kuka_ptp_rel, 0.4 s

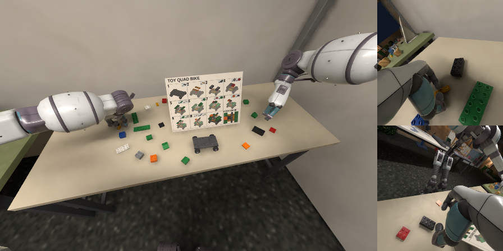R joints -47 138 48 72 141 -89 -134, 724 -358 127, 0 0 -100, -84 54 0, 26, tips 24 26 133, 25 90 135, 9 55 93. L joints 92 63 -85 104 46 -100 134, 658 481 1, 1 0 -100, 1 -100 0, 2, tips 24 -41 133, 27 -72 135, 8 -54 91. Torso joints 419. Base. Head 6 51. Camera 218 8 606, 63 7 -77, 11 -99 0

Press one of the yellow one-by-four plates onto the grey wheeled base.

R: PTP_REL {A1 -0.03, A2 0.03, A3 0.01, A4 -0.05, A5 0.01, A6 -0.01, A7 -0.02}
L: PTP_REL {A1 0.77, A2 0.60, A3 0.97, A4 1.12, A5 0.69, A6 -1.49, A7 -0.65}
L: GRIP(0.0)
L: SET_thumb({thumb_x 0.6, thumb_y -4.1, thumb_z -0.3})
L: SET_index({index_x 0.8, index_y 3.2, index_z -1.1})
L: SET_middle({middle_x 0.1, middle_y -0.1, middle_z -2.8})
